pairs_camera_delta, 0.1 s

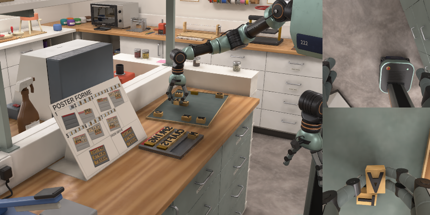R 83 -37 2071, 0 93 36, -95 -11 29, 25, tips 0 -22 146, 12 20 146, -12 20 147. L 465 206 1286, 0 93 36, -53 -30 79, 126, tips 0 75 145, 12 -74 147, -12 -74 147. Base. Camera 760, 0 -93 -36

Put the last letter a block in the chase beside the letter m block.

R: position x=+1 y=-9 z=-14 rotation rx=+0.3 ry=-1.9 rz=-0.8 grip=-15 thumb thumb_x=+0 thumb_y=+11 thumb_z=-3 index index_x=+0 index_y=-7 index_z=-2 middle middle_x=+0 middle_y=-8 middle_z=-2 | L: position x=+0 y=+0 z=+0 rotation rx=+0.1 ry=+0.0 rz=+0.0 | base forward=+0 left=+0 turn_left=+0.0
